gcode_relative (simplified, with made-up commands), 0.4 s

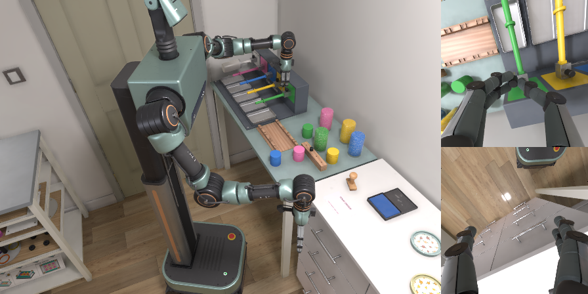R 510 -251 929, 0 1 -100, 0 100 1, 126, tips 0 -75 146, 12 74 147, -12 74 147. L 417 572 1048, -8 0 -100, -22 98 2, 7, tips 0 13 145, 12 -10 146, -12 -12 146. Base. Camera 451 -958 1976, -20 72 -66, 98 18 -10

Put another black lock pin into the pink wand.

T1 G91 G1 X-1.0 Y4.1 Z1.6 A-0.3 B-0.1 C0.0 S126.1
T2 G91 G1 X-1.2 Y4.6 Z-2.1 A-0.2 B-0.1 C0.0 S0.0
T2 M100 (index) 0.0 -1.4 0.9
M100 (base) -31.9 95.3 4.2
